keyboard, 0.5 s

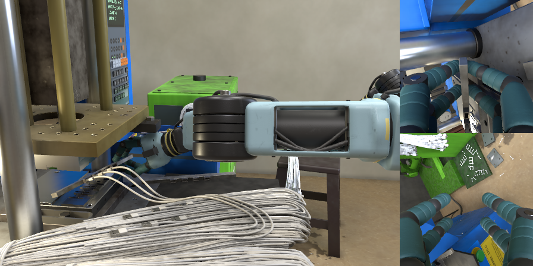R 371 305 1023, -49 74 46, 54 67 -51, 38, tips 19 -27 132, 19 27 131, -19 27 131, -19 -27 131. L -189 316 874, -85 41 32, 36 91 -21, 2, tips 19 6 128, 19 -13 131, -19 -11 131, -19 7 131. Camera 376, 0 27 96, 100 0 0

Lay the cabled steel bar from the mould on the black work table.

L> d1 r3 k1 j1 x2 ring 0 -1 -2
